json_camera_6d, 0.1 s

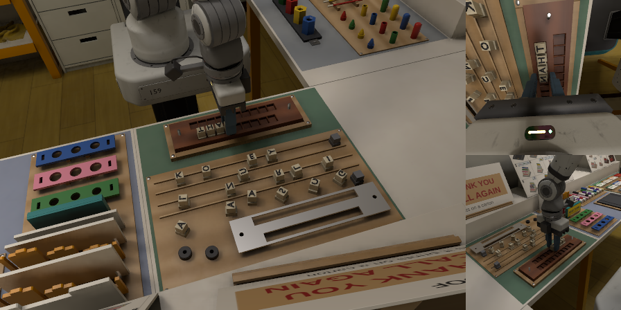R -9 -65 736, 6 65 75, -26 -72 64, 26. Camera 1349, -6 -65 -75
{"arm": {"position": [-0.009, -0.065, 0.736], "rotation": [-0.963, 0.238, -0.130, -0.264, -0.718, 0.644], "gripper": 0.026}}

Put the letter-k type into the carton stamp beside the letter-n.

{"arm": {"position": [-0.009, -0.071, 0.729], "rotation": [-0.963, 0.238, -0.130, -0.264, -0.717, 0.645], "gripper": 0.026}}
